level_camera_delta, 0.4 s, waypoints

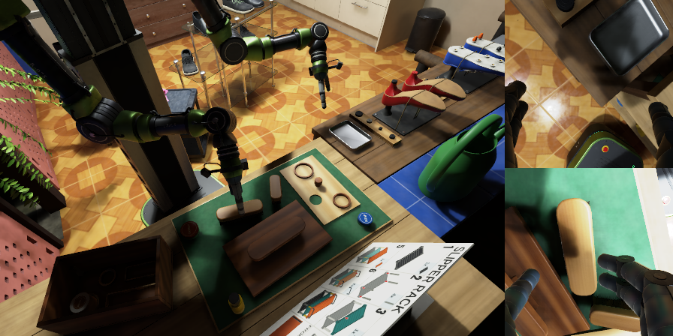R -99 681 473, 2 100 -9, -23 9 97, 64, tips 0 -63 146, 12 18 146, -12 18 146. L 249 692 957, 24 95 -20, -23 -15 -96, 126, tips 0 75 145, 12 -74 147, -12 -74 147. Base. Camera 780, -6 76 65, 100 8 0

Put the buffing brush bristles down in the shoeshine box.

R500510500501499501502t500500500i500502500m500502500 L500500500 B500500500
